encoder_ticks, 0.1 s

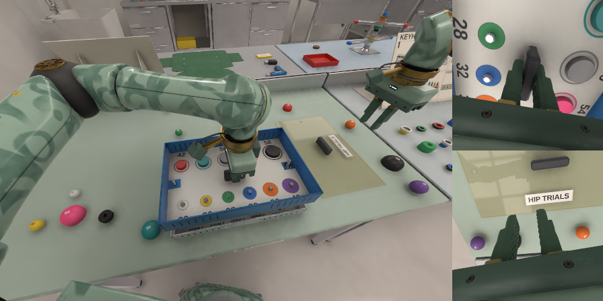R joints 123 44 -112 74 -109 106 -123, 603 -339 161, 0 -1 -100, 90 44 -1, 24. L joints 105 18 -90 112 127 -109 59, 414 20 101, -1 1 -100, 94 33 0, 14. Torso joints 226. Base. Camera 193 11 455, 64 9 -76, 14 -99 0
3450,2553,778,2892,813,3252,646,24,3238,2248,1020,3322,3490,805,2715,14,226,0,0,2048

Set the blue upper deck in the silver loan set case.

3450,2554,778,2893,813,3252,647,24,3211,2248,1008,3324,3452,816,2712,0,226,0,0,2048
